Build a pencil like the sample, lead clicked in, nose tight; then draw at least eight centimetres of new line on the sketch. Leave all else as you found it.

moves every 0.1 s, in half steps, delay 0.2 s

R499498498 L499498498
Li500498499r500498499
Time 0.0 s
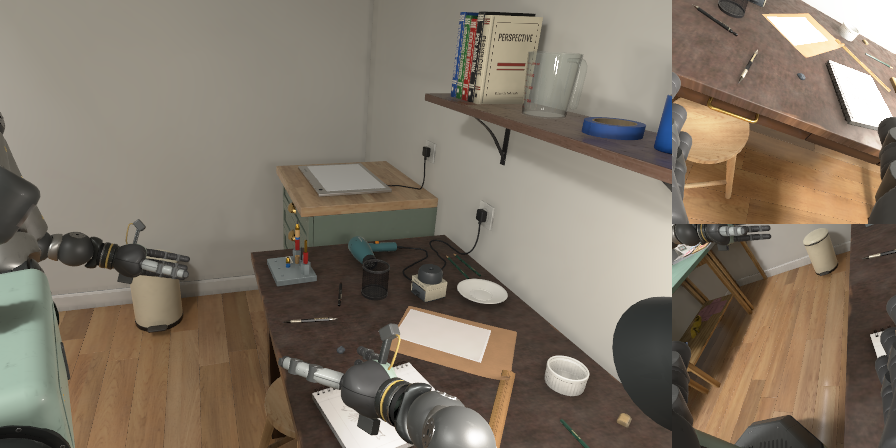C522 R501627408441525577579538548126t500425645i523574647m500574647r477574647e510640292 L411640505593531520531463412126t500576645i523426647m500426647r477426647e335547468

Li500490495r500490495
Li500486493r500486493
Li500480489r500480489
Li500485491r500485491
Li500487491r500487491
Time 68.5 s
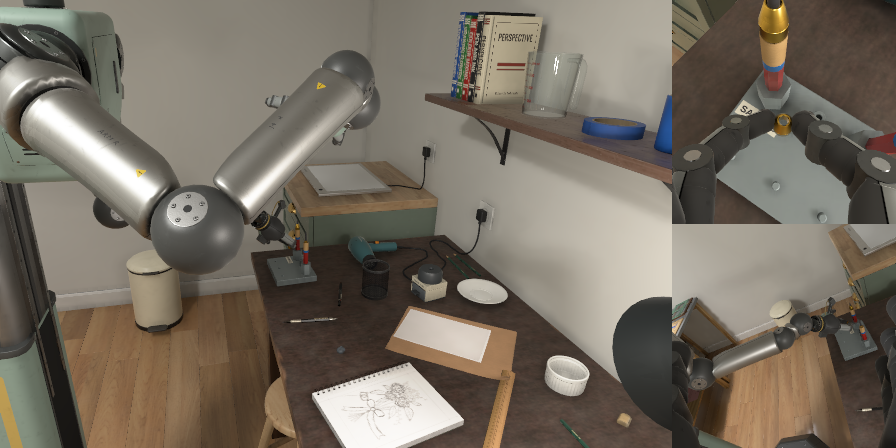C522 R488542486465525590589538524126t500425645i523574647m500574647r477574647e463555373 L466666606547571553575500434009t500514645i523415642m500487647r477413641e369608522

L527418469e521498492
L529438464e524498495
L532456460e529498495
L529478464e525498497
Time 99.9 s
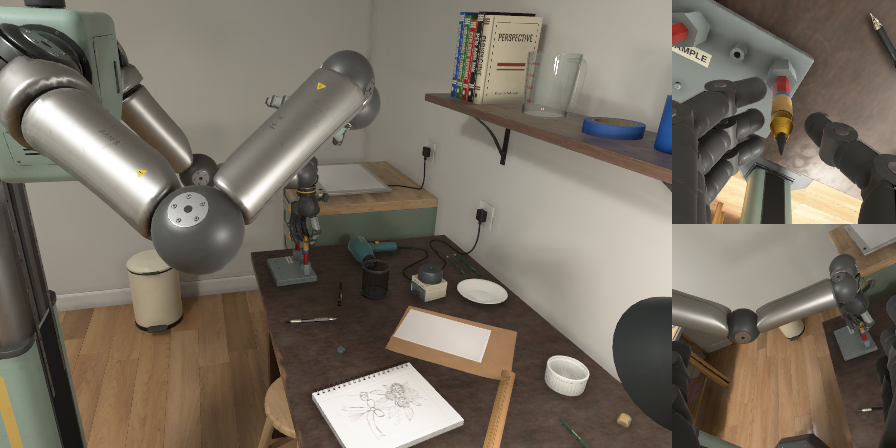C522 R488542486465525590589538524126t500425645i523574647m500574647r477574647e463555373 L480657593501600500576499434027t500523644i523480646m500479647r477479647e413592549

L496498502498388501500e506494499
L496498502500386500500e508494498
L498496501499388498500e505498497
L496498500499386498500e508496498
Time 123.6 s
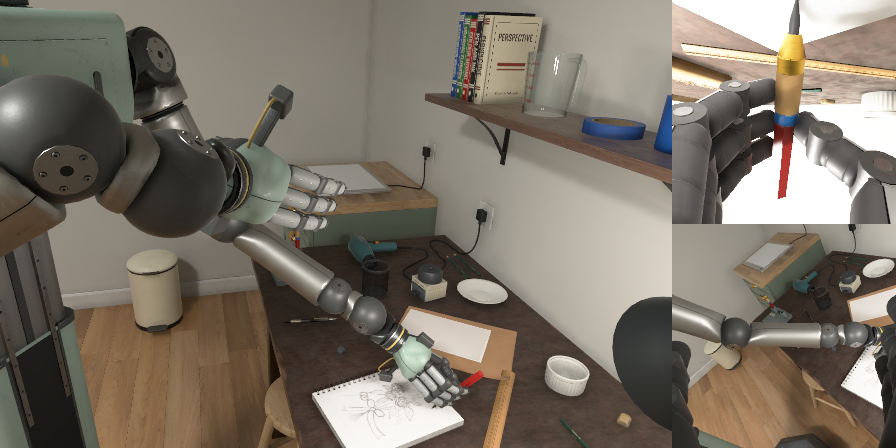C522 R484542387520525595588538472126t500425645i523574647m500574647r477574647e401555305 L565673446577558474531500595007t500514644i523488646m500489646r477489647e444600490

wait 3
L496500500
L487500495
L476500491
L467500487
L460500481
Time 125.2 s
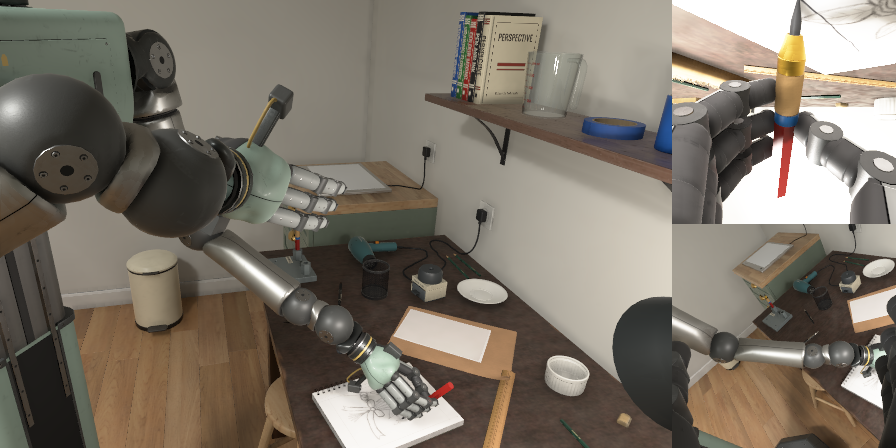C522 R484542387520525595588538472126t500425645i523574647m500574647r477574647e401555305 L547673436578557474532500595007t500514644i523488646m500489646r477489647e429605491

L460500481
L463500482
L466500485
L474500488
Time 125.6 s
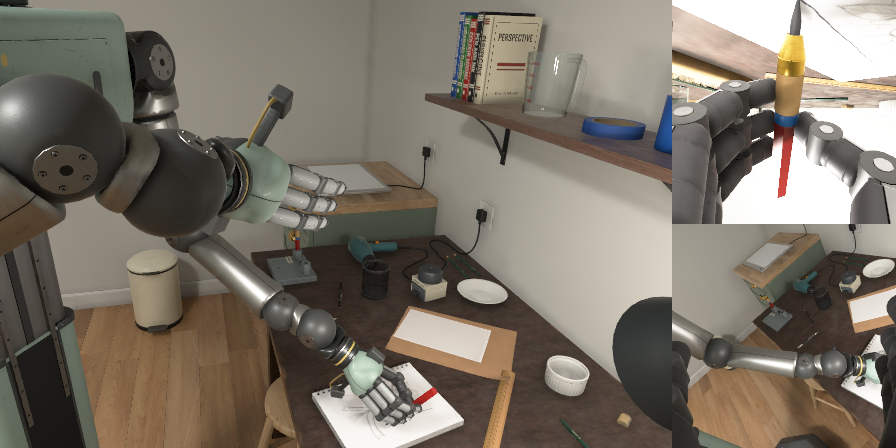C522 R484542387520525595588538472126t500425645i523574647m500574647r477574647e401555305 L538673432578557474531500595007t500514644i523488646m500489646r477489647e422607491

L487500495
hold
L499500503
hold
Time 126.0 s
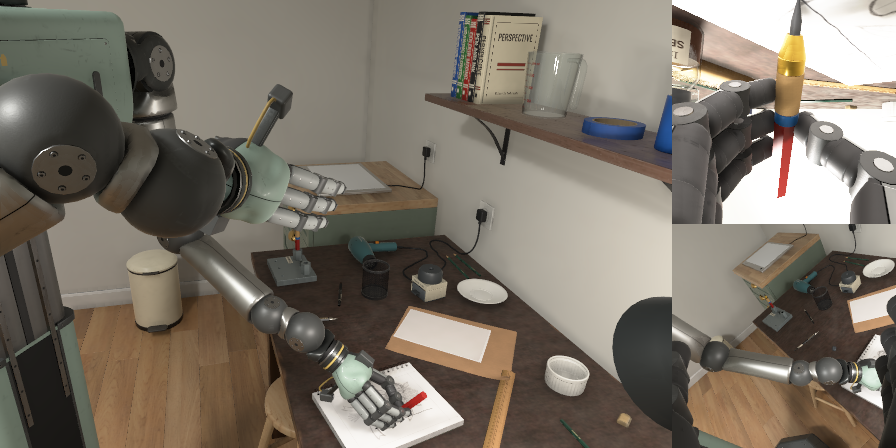C522 R484542387520525595588538472126t500425645i523574647m500574647r477574647e401555305 L534673430578557474532500595007t500514644i523488646m500489646r477489647e418608491

L499496503
L499488503
L499476503497498499500
L499460503489492501500
L498448505478484504500
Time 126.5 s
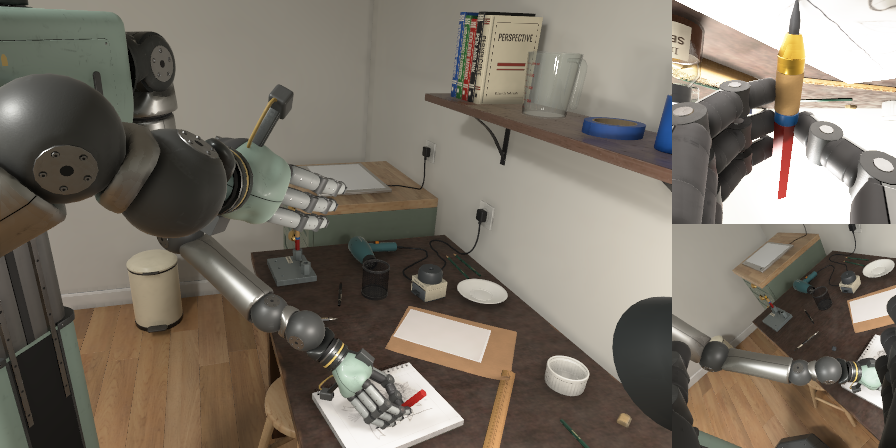C522 R484542387520525595588538472126t500425645i523574647m500574647r477574647e401555305 L534672430578557474531500595007t500514644i523488646m500489646r477489647e418608491

L496436511457472507500
L492434521440460509500
L490444536430454511500
L487456548424452512500
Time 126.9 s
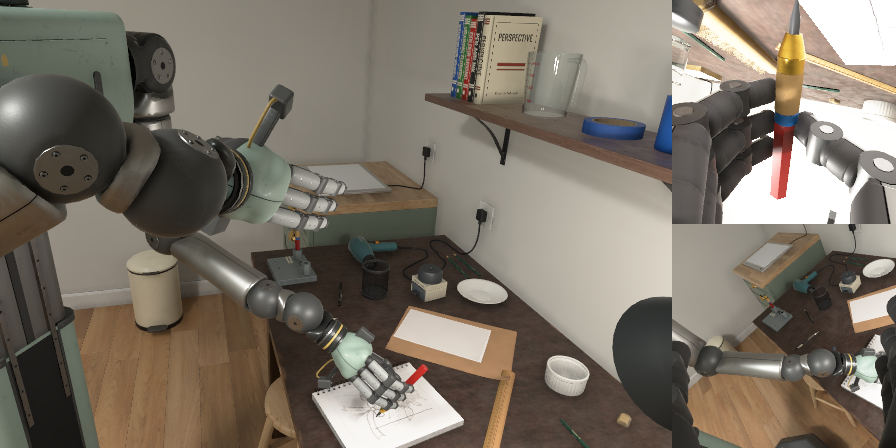C522 R484542387520525595588538472126t500425645i523574647m500574647r477574647e401555305 L534660432580555474515524596007t500514644i523488646m500489646r477489647e412608490

L486472555423454510500e443496465
L485482558420456509500
L485490558419458512500e462494480
L485494558415458512500e472496498
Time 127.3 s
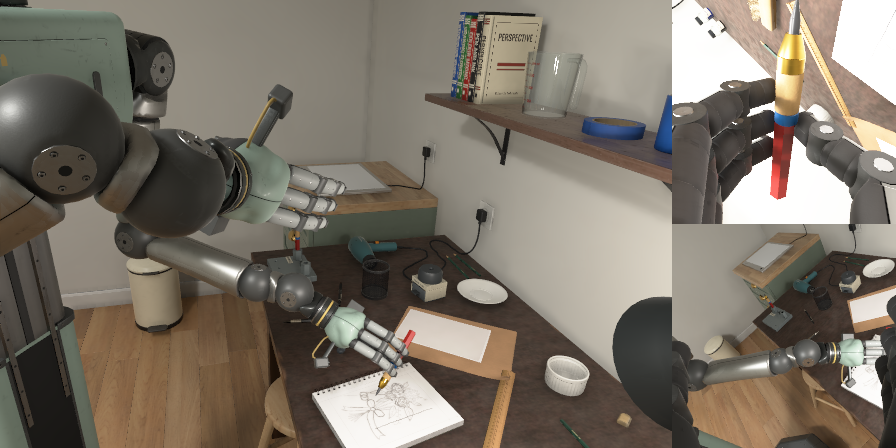C522 R484542387520525595588538472126t500425645i523574647m500574647r477574647e401555305 L531651442584547474480572566007t500514644i523488646m500489646r477489647e398608484

L485496558417460511500e476496505
L485494558417462511500e480496509
L486494555415466512500e483498510
L486496560412466511500e485498514
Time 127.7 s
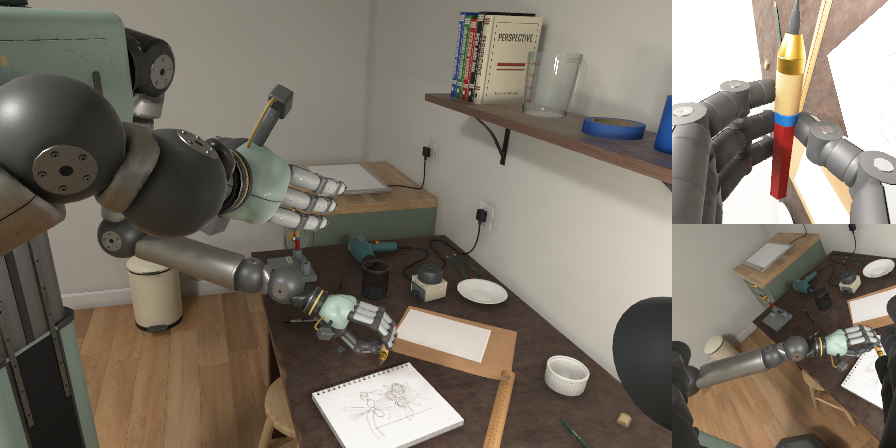C522 R484542387520525595588538472126t500425645i523574647m500574647r477574647e401555305 L528650454589539474461592502007t500514644i523488646m500489646r477489647e390607482

L484494561410468512500e486498502
L485494562410470512500e488498508
L484494565412472511500e489498514
L483494568417474511500e493498508
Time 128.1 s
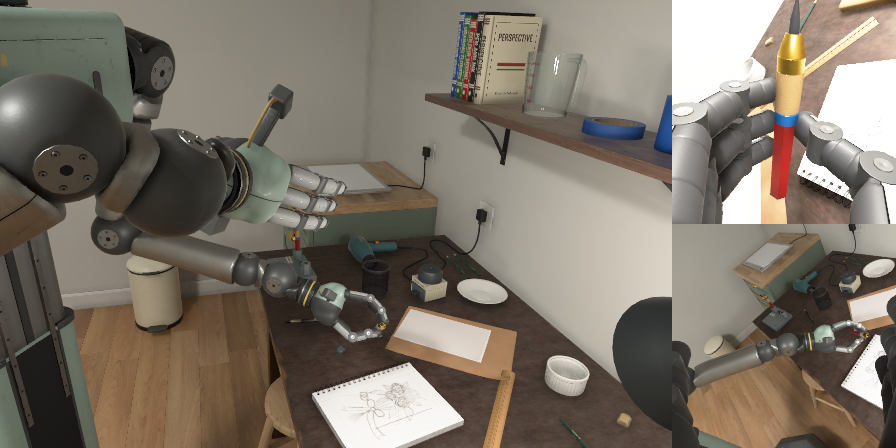C522 R484542387520525595588538472126t500425645i523574647m500574647r477574647e401555305 L525648467592530474461566436007t500514644i523488646m500489646r477489647e386606484

L484494563426480508500e497500499
L486494555441484506500
L492496539461490505500
L495496522479496503500
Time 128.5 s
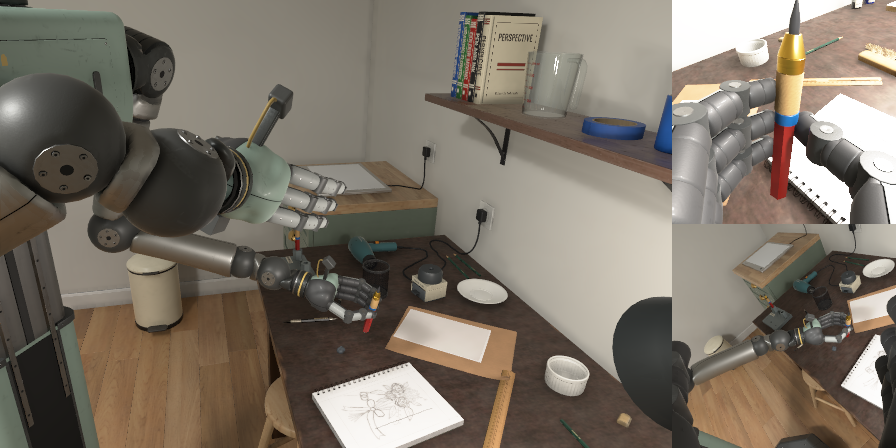C522 R484542387520525595588538472126t500425645i523574647m500574647r477574647e401555305 L522647481594522476472516405007t500514644i523488646m500489646r477489647e384606486

L497498512491498500500
hold
L498498501500500500500
hold
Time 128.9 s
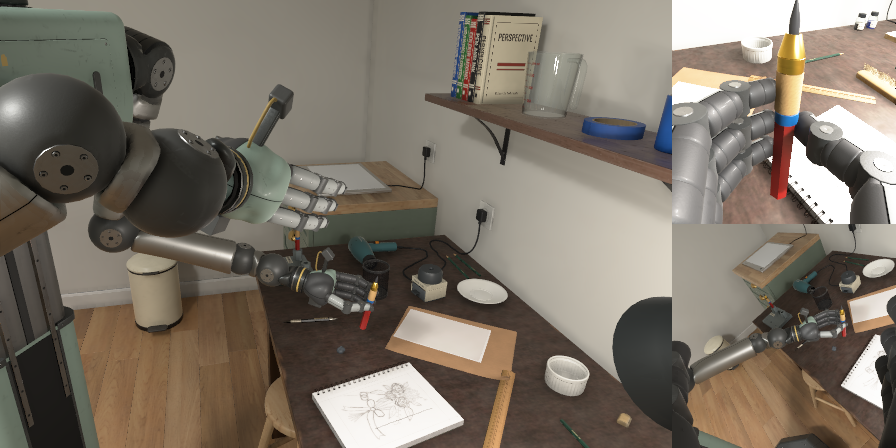C522 R484542387520525595588538472126t500425645i523574647m500574647r477574647e402555305 L522647485595520476475501403007t500514644i523488646m500489646r477489647e384606486

hold
Lt500476488i500516494m500517491
hold
hold
L498500501
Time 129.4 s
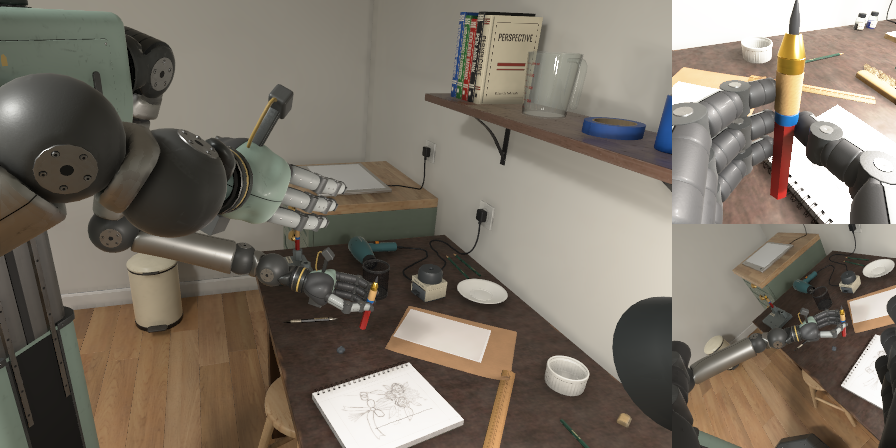C522 R484542387520525595588538472126t500425645i523574647m500574647r477574647e402555305 L521647485595521476475501403007t500514644i523488646m500489646r477489647e384606486

hold
hold
hold
B500501504
B499505514
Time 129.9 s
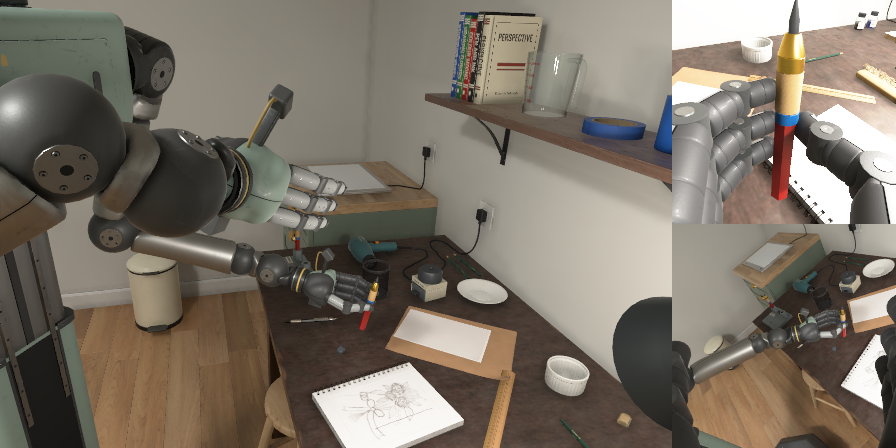C522 R484542387520525595588538472126t500425645i523574647m500574647r477574647e402555305 L521647485595521476475501403007t500514644i523488647m500489646r477489647e384606486

B497510528
B495515541
B494519553
B494521561
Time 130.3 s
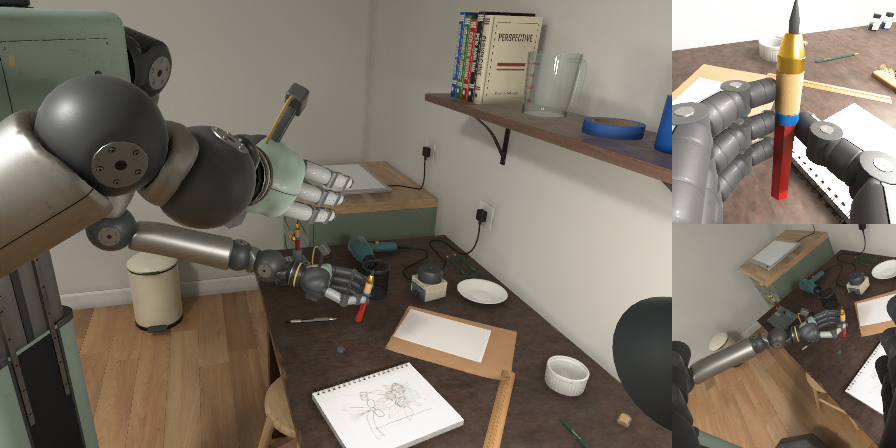C522 R487542396514524596590538477126t500425645i523574647m500574647r477574647e407555309 L519647496596521482481501402007t500514644i523488647m500489646r477489647e382606488

B493523567
B492525572
B492525573
B492524571
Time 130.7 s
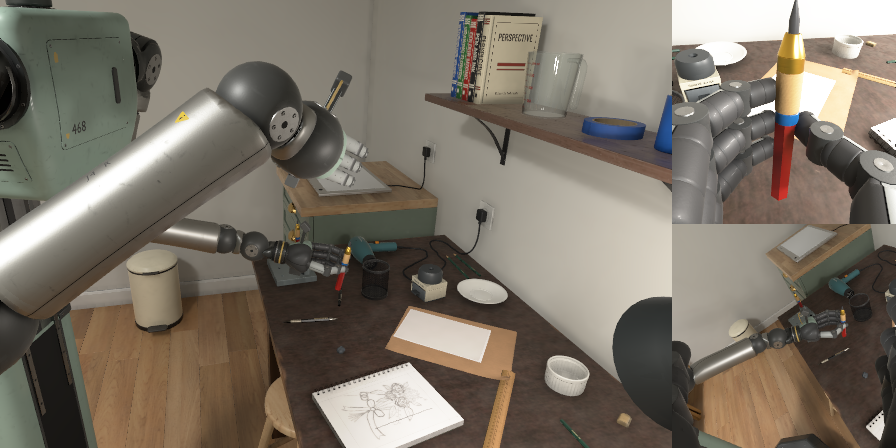C522 R493542431495525597592538495126t500425645i523574647m500574647r477574647e431555328 L505647535598521501500501400007t500514644i523488647m500489646r477489647e373606500

B492523567
B493520559
B495518551
B496513538
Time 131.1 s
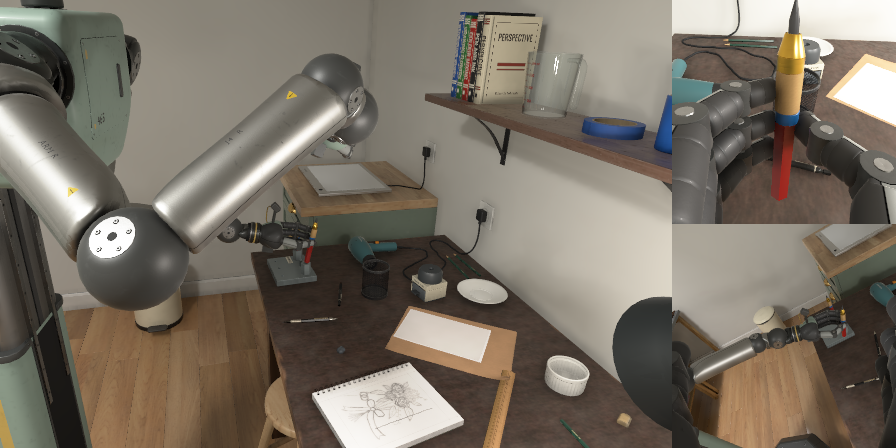C522 R492542468475525594591538514126t500425645i523574647m500574647r477574647e453555354 L481647572596521521521501402007t500514644i523488647m500489646r477489647e360606510

B497508525
B499504512
hold
hold
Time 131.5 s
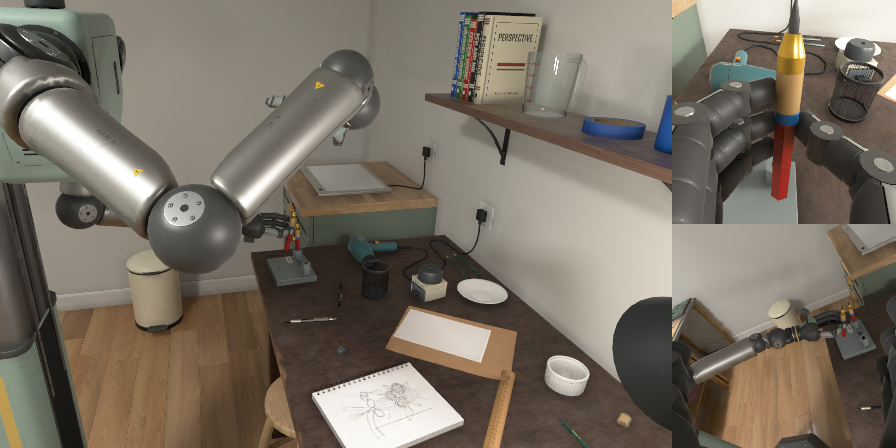C522 R488542486465525590589538524126t500425645i523574647m500574647r477574647e463555372 L467647589593521531531501405007t500514644i523488647m500489646r477489647e351606514

hold
hold
hold
hold
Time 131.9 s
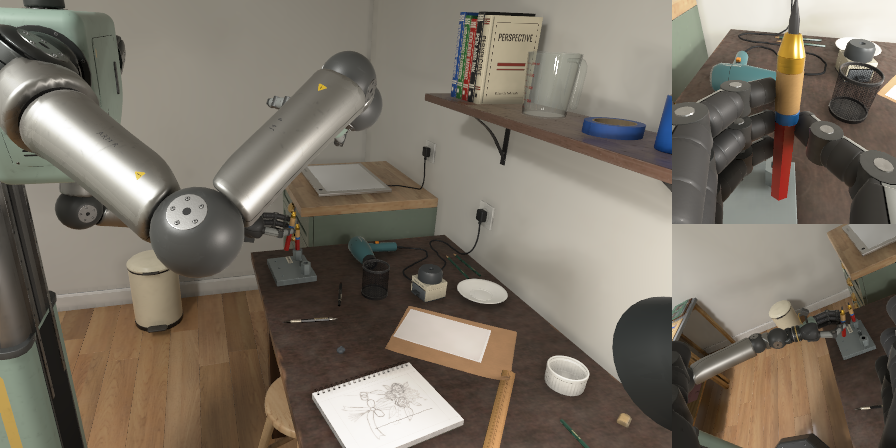C522 R489542485465525591589538524126t500425645i523574647m500574647r477574647e463555372 L467647588593521531531501405007t500514644i523488647m500489646r477489647e351606515

hold
Li500517492m500516492
hold
hold
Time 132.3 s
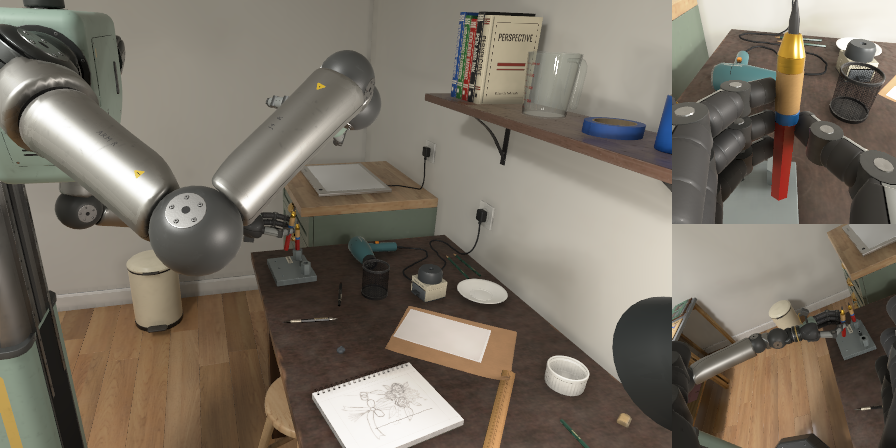C522 R488542485465525591589538524126t500425645i523574647m500574647r477574647e463555372 L467647588593521531531501405007t500514644i523488647m500489646r477489647e351606515

L506502504
L517508507500498500500
L535518512500492500500
L551528518500488500500
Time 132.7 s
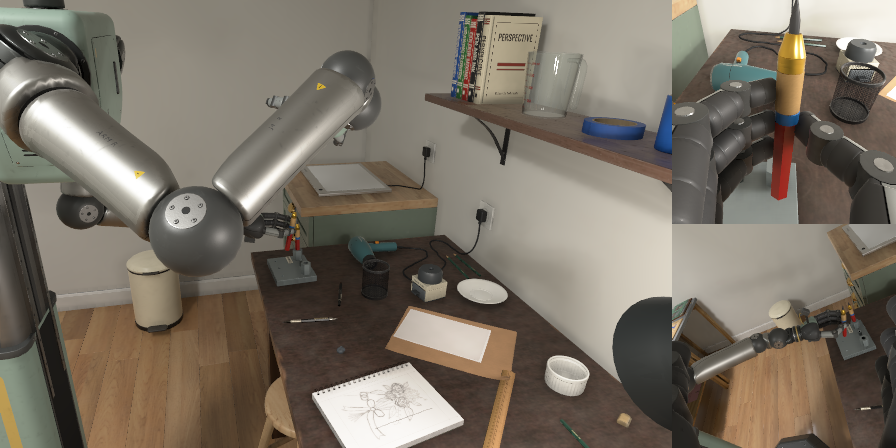C522 R488542485465525591589538524126t500425645i523574647m500574647r477574647e463555372 L468647589593520531532501405007t500514644i523488646m500489646r477489647e352606515

L554532516503488501500
L544534514501490502500
L527530509500492500500
L509522505
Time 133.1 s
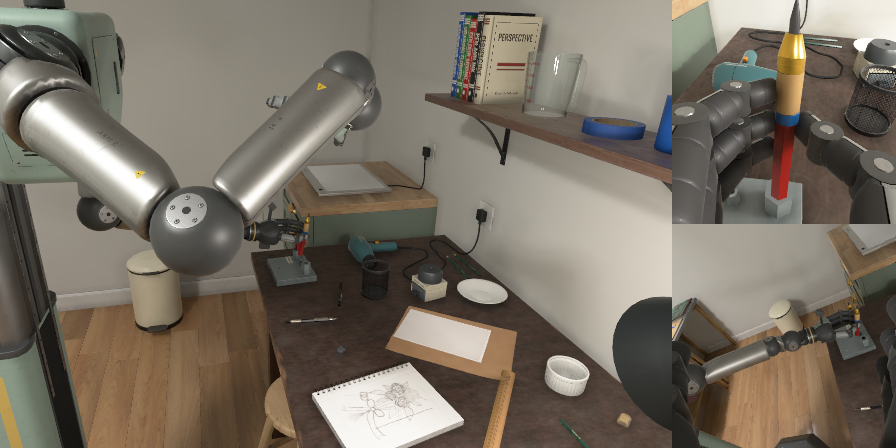C522 R488542485465525591589538524126t500425645i523574647m500574647r477574647e463555372 L479654592590520538539502408007t500514644i523488646m500489646r477489647e362607517

L500512500
L498502501
hold
hold
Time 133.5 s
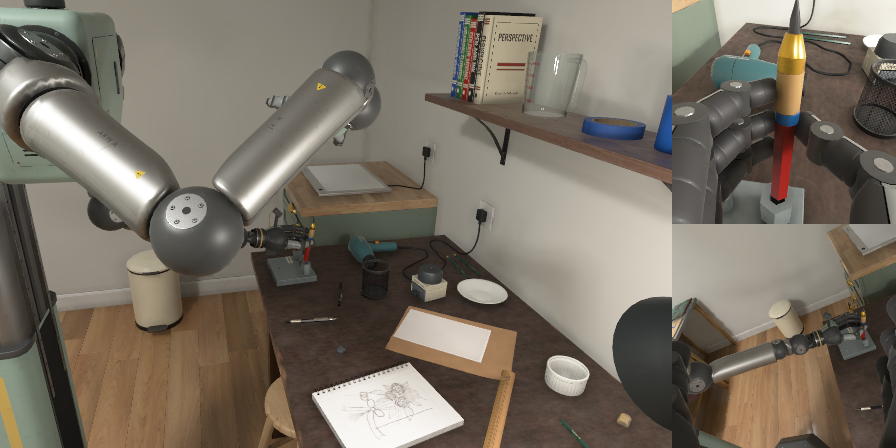C522 R488542485465525591589538524126t500425645i523574647m500574647r477574647e463555372 L482658593589520541541502409007t500514644i523488646m500489646r477489647e367608519

hold
L496502502499500503500
L495506504497502504500
L497508504
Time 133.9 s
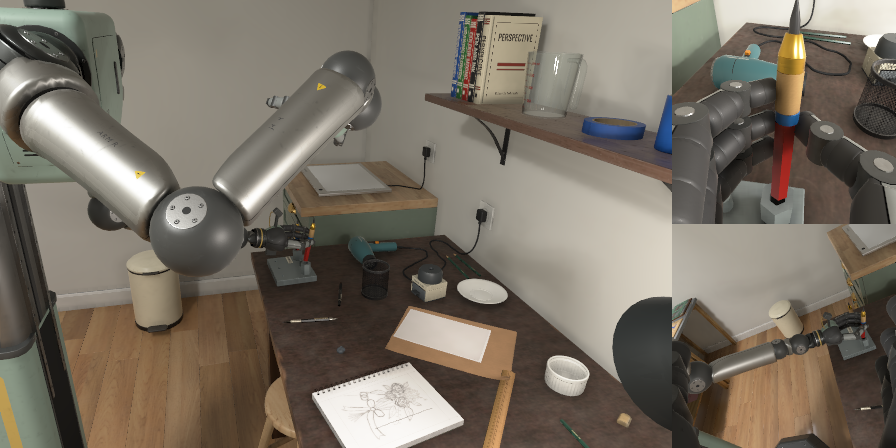C522 R488542485465525591589538524126t500425645i523574647m500574647r477574647e463555372 L482658593589521541541502409007t500514644i523488646m500489646r477489647e367608519

L498506501
L500504500499500498500
L501504502501500497500
L496502500503500492500
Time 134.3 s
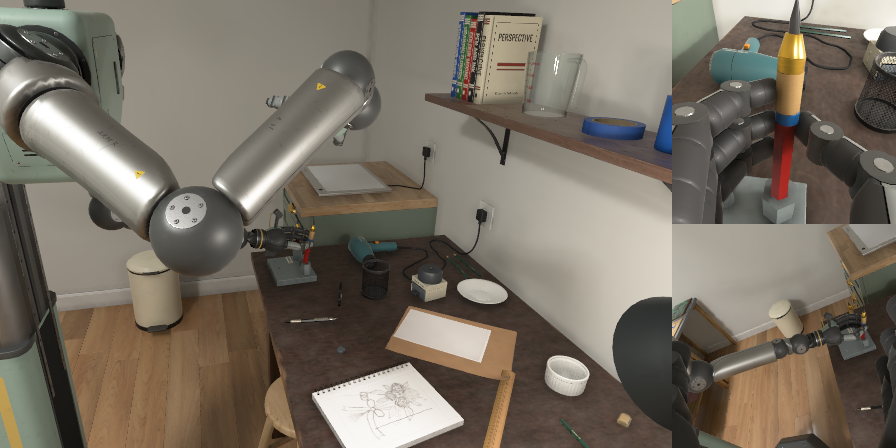C522 R488542485465525591589538524126t500425645i523574647m500574647r477574647e463555372 L482660593589522540540502409007t500514644i523488646m500489646r477489647e367608520

L489502496505500487500
L488506497506500484500
L488506499506500484500
L490506498505500487500
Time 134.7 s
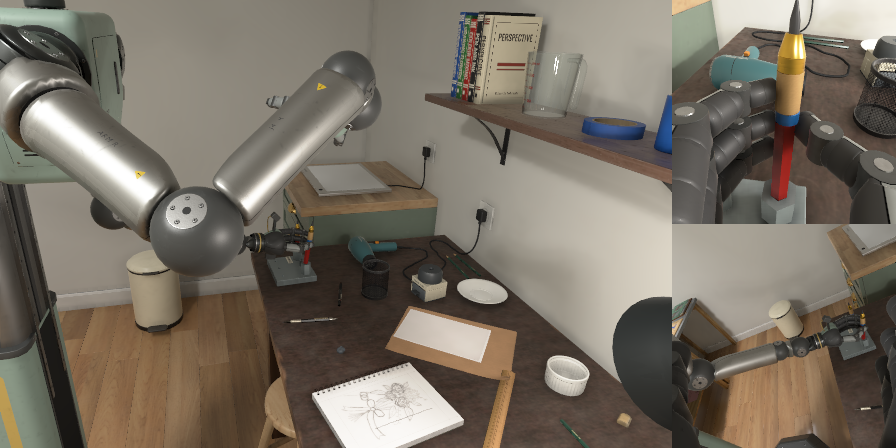C522 R488542485465525591589538524126t500425645i523574647m500574647r477574647e463555372 L481661593590515540541501409007t500514644i523488646m500489646r477489647e368608521

L490508498503500488500
L490508498504500489500
L493508499503500492500
L495508498
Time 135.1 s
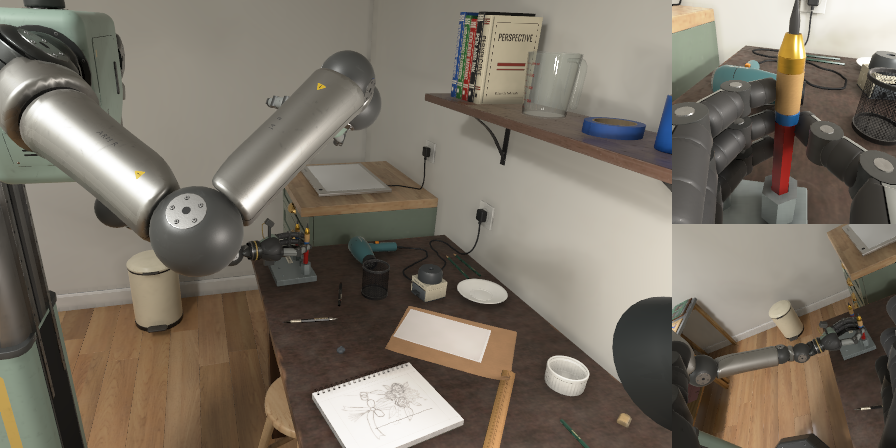C522 R488542485465525591589538524126t500425645i523574647m500574647r477574647e463555372 L479663593591504541541500409007t500514644i523488646m500489646r477489647e368608525

L497508499
L497508499
L497508499
L498508501
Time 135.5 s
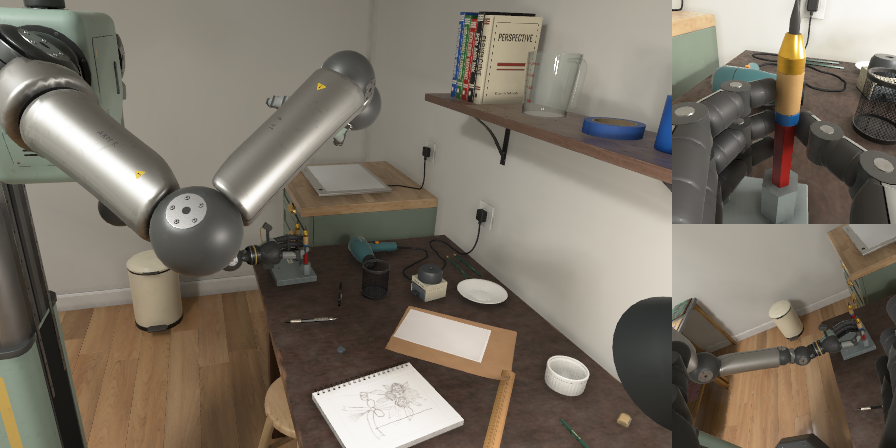C522 R488542485465525591589538524126t500425645i523574647m500574647r477574647e463555372 L479665592591501541541500409007t500514644i523488646m500489646r477489647e369608527

L498508501
L497508499
L497510499
L498510501
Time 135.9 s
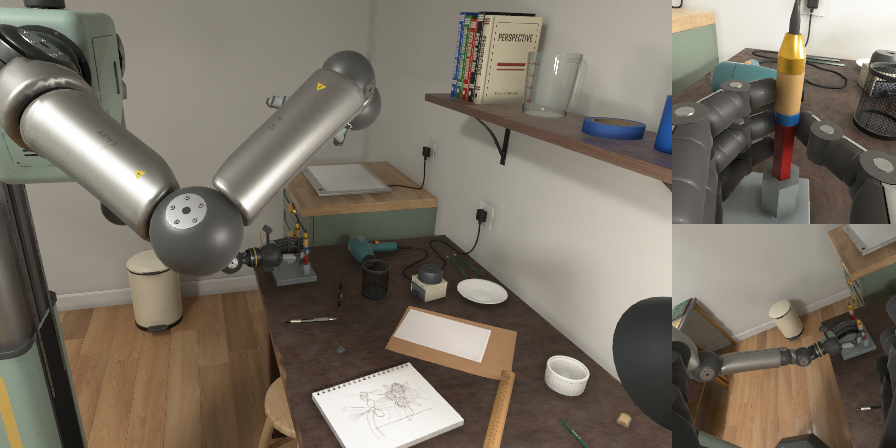C522 R488542485465525591589538524126t500425645i523574647m500574647r477574647e463555372 L478667592591501541541500409007t500514644i523488646m500489646r477489647e370608529

L496508500
L496506500
hold
hold
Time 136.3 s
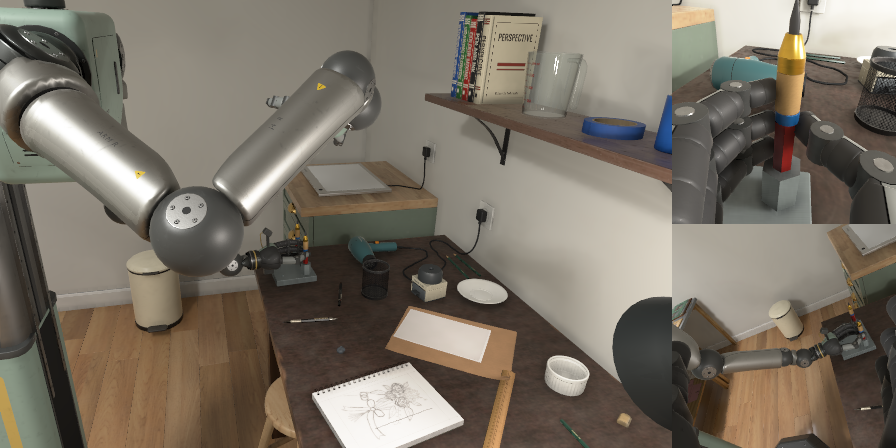C522 R488542485465525591589538524126t500425645i523574647m500574647r477574647e463555372 L478669592591501541541500409007t500514644i523488646m500489646r477489647e371608530

hold
Lt500483492i500511495m500511495r500510496
Lt500496498i500503499m500503499r500502499
Lt500501500i500499500m500499500r500499500
hold
Lt500500499i500499500m500499500r500499500
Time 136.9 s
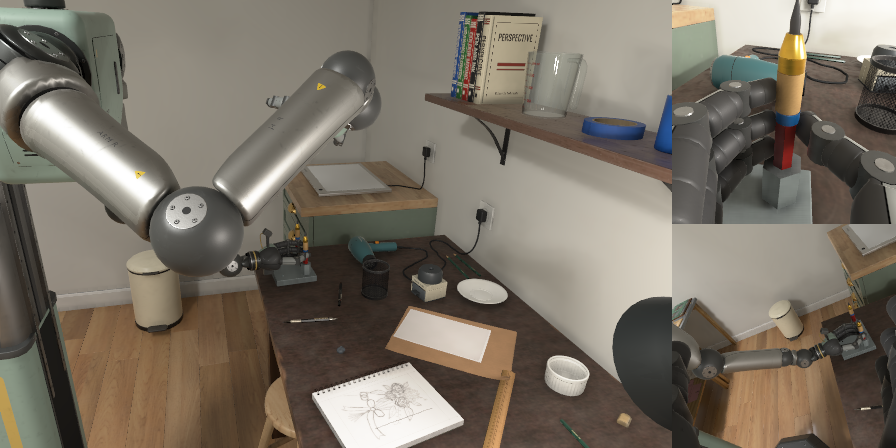C522 R488542485465525591589538524126t500425645i523574647m500574647r477574647e463555372 L478669592591501541541500409009t500516645i523488646m500489646r477489647e371608531

Lt500500499i500499500m500499500r500499500
Lt500503500i500497500m500496500r500497500
Lt500508500i500491500m500492500r500491500
Lt500512500i500489500m500489500r500488500
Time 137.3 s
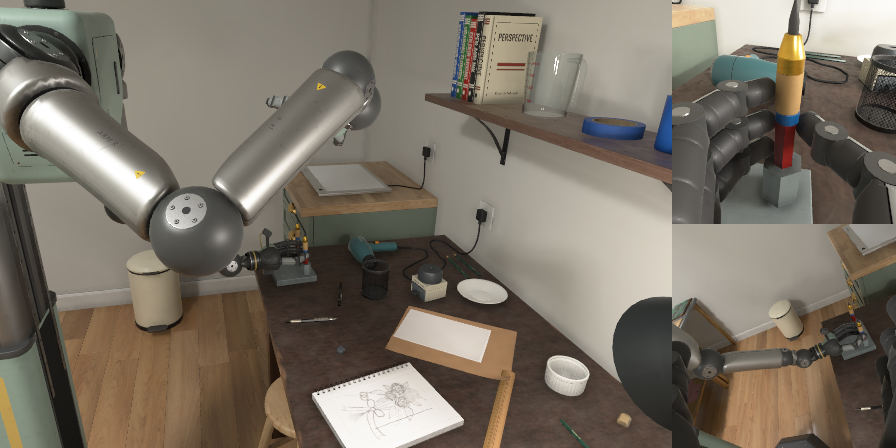C522 R488542485465525591589538524126t500425645i523574647m500574647r477574647e463555372 L478669592591502541541500409013t500517644i523486647m500487646r477487647e371608531

Lt500512500i500488500m500488500r500487500
Lt500512500i500489500m500488500r500488500
L500500500t500509500i500491500m500490500r500490500
Lt500505500
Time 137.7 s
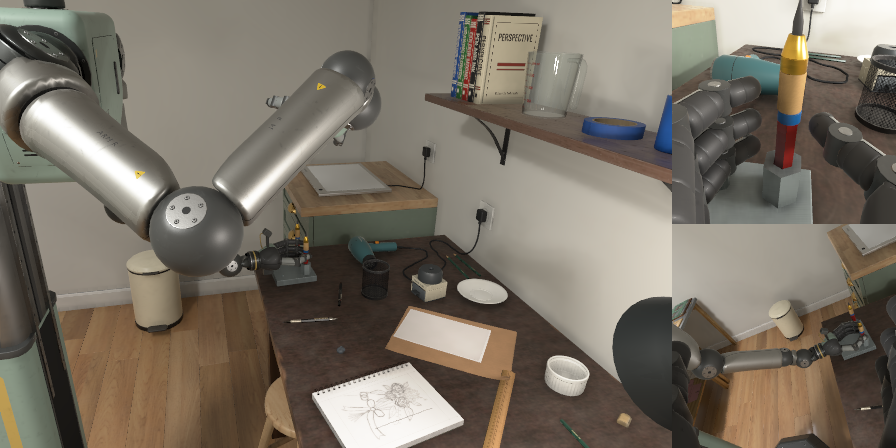C522 R488542485465525591589538524126t500425645i523574647m500574647r477574647e463555372 L478669592591502541541500409035t500528645i523474647m500475646r477475647e371608531

L498498501
hold
hold
hold
hold
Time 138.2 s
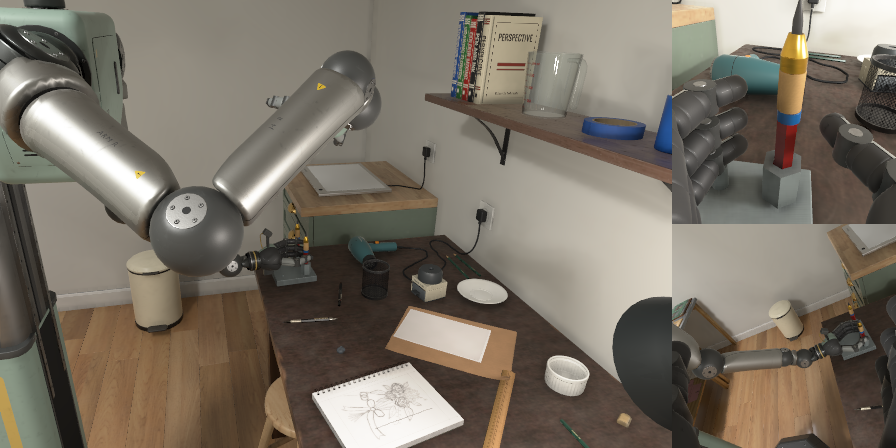C522 R488542485465525591589538524126t500425645i523574647m500574647r477574647e463555372 L478669592591502541541500409049t500534645i523467647m500467647r477467647e372608531

hold
Le495500509
Le488500512
Le487500515
L497498499e488500512
L489498496e486500507
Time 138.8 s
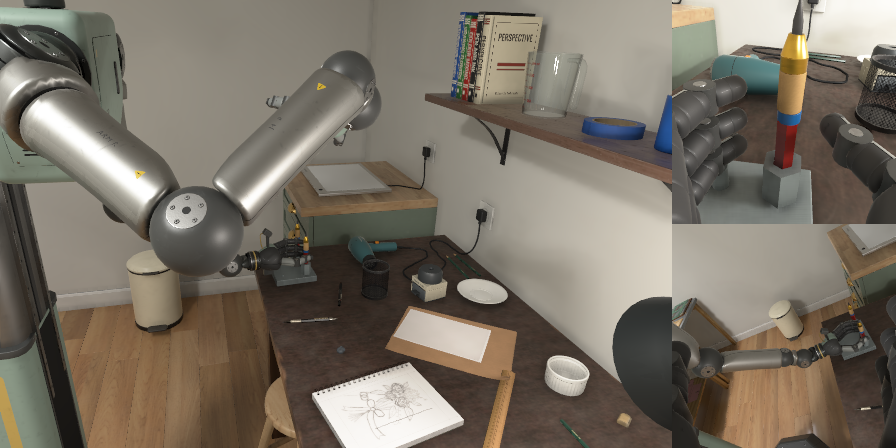C522 R488542485465525591589538524126t500425645i523574647m500574647r477574647e463555372 L478670592591502541541500409049t500534645i523467647m500467647r477467647e370608532

L480498492e479502497
L466496485498500501500e465500483
L453492480498500505500e449498471
L447480477493500517500
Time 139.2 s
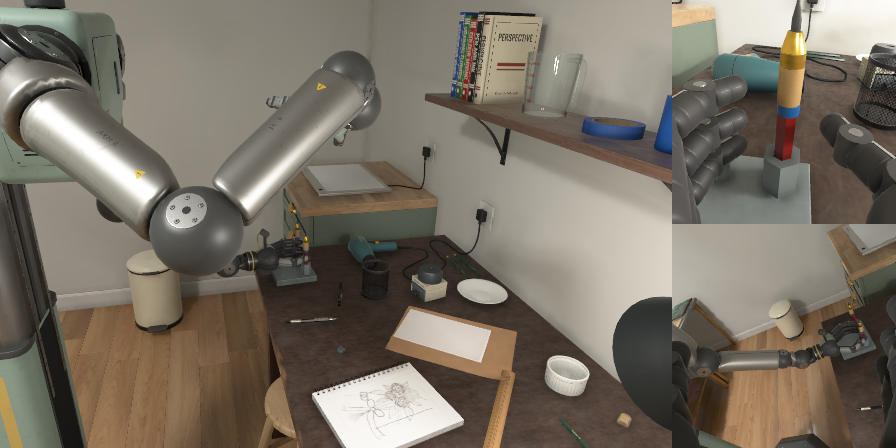C522 R488542485465525591589538524126t500425645i523574647m500574647r477574647e463555372 L476669591591502541541500409049t500534645i523467647m500467646r477467647e366608533

L444466476487500528500
L447454477484500536500
L450444479482500542500
L454440482482500542500
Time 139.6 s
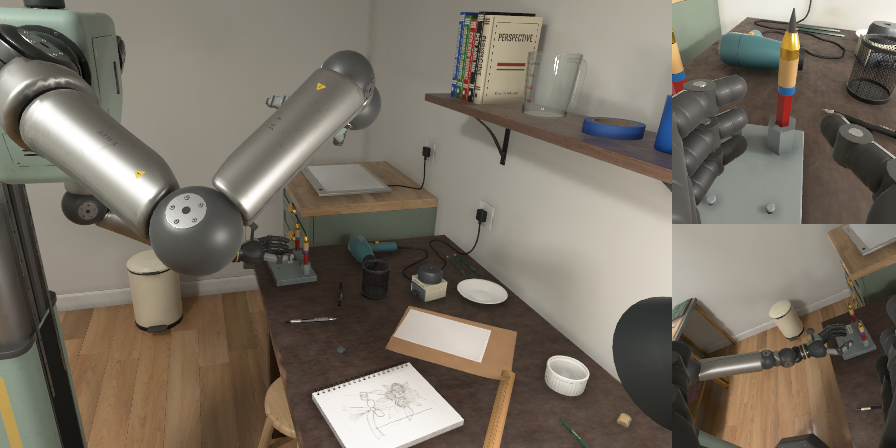C522 R488542485465525591589538524126t500425645i523574647m500574647r477574647e463555372 L464665586590520540541499409049t500534645i523467647m500467646r477467647e350607523

L458442482483500539500
L461448483485500534500
L464456484486500527500
L472470489493500517500
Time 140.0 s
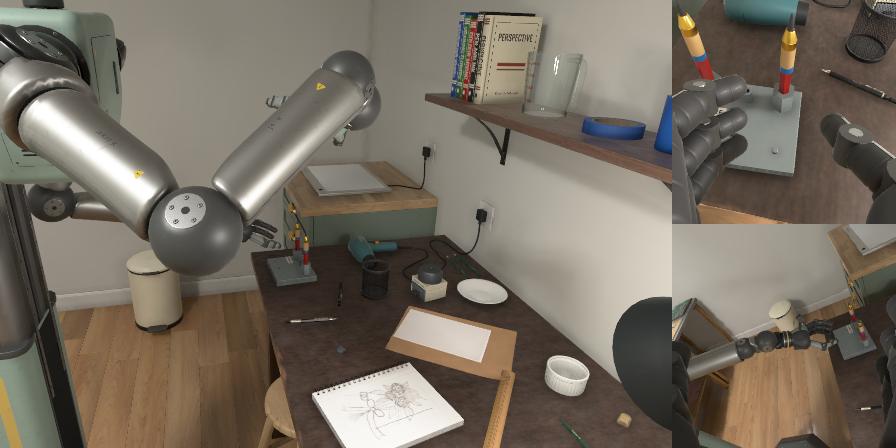C522 R488542485465525591589538524126t500425645i523574647m500574647r477574647e463555372 L454653582579551535541500409049t500534645i523467647m500467647r477467647e336601514

L482478495495500509500
L490490498
hold
hold
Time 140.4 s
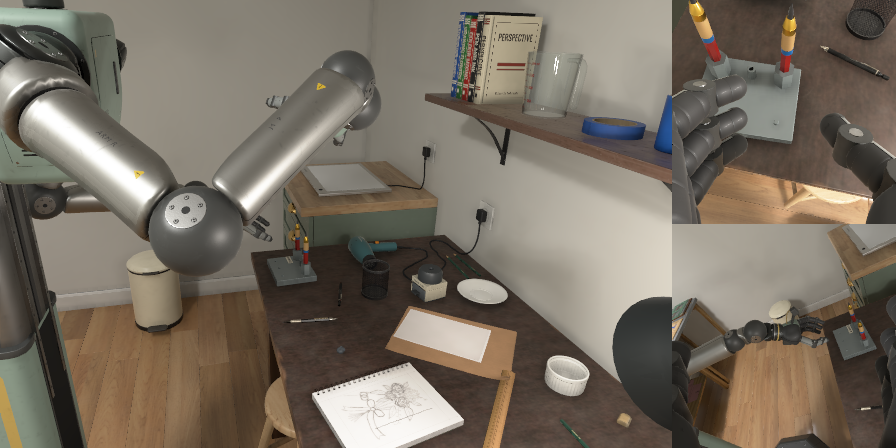C522 R488542485465525591589538524126t500425645i523574647m500574647r477574647e463555372 L449647579572561532541500409049t500534645i523467647m500467646r477467647e332599513

hold
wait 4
L498498501501500502500
hold
hold
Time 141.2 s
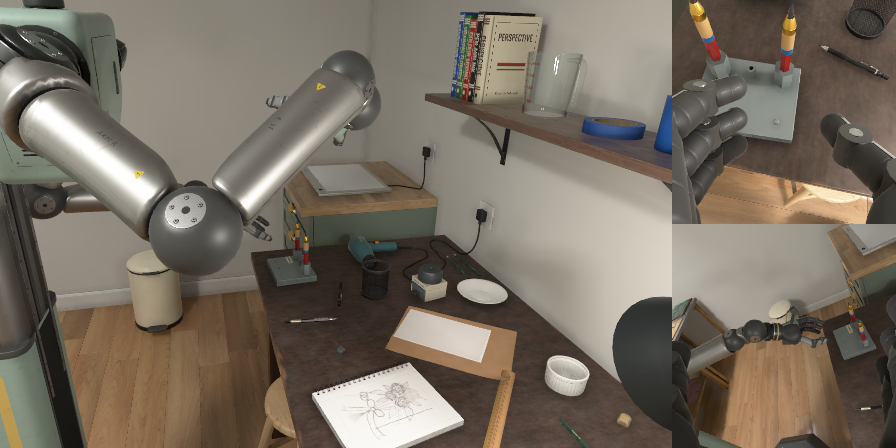C522 R488542485465525591589538524126t500425645i523574647m500574647r477574647e463555372 L449647579572561532541500409049t500534645i523467647m500467647r477467647e332599513

L497500499
hold
hold
hold
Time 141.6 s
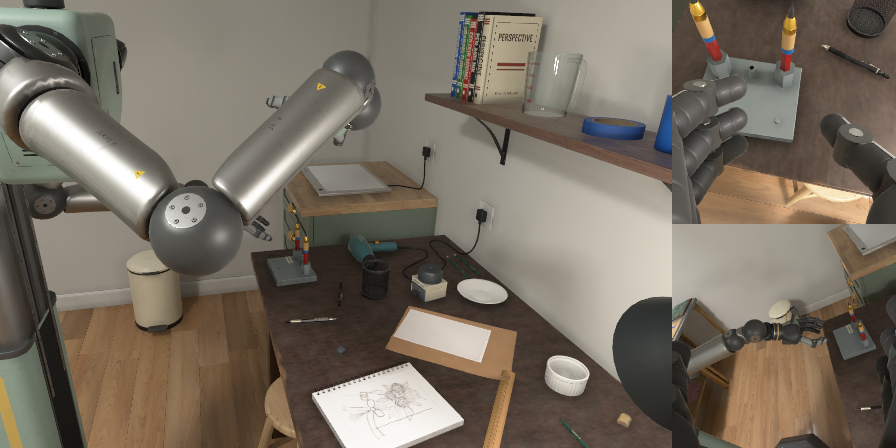C522 R488542485465525591589538524126t500425645i523574647m500574647r477574647e463555372 L449647579572562532541500409049t500534645i523467647m500467647r477467647e332599513

hold
hold
hold
hold
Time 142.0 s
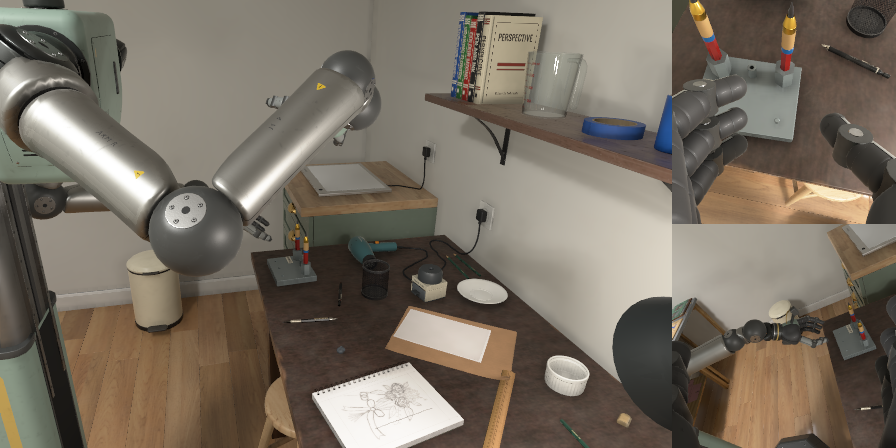C522 R488542485465525591589538524126t500425645i523574647m500574647r477574647e463555372 L449647579572562532541500409049t500534645i523467647m500467646r477467647e332599513

done
